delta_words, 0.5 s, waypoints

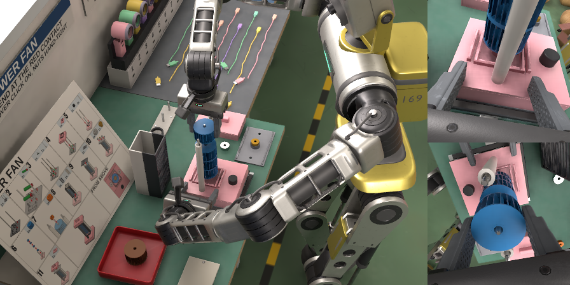R -68 1233 1156, 0 100 0, -95 0 32, 53. L -88 1399 1095, 29 42 86, 95 0 -32, 73. Base. Camera 1459, -3 74 67, 100 4 0

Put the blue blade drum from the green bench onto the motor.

R down 31 near 1 tipaway 0 close 2 L down 2 near 1 tipaway 0
